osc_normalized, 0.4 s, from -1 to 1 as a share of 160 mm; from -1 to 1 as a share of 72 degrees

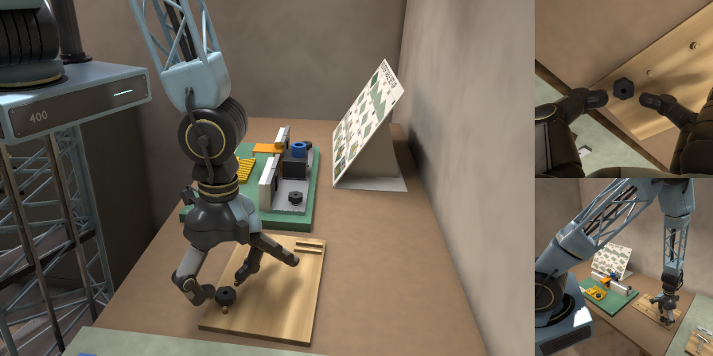R 591 -52 45, 1 0 -100, 33 94 0, 42, tips 0 -34 158, 30 124 157, 0 31 160, -30 125 157. Base. Camera 943 -490 518, -47 77 -44, 86 52 -1

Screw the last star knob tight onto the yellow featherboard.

[-0.001, 0.001, -0.047, 0.001, 0.002, 0.000, 0.48, 0.000, 0.008, 0.001, 0.000, 0.000, 0.000, 0.000, -0.008, 0.001, 0.000, 0.000, 0.000, 0.000, 0.000, 0.000]
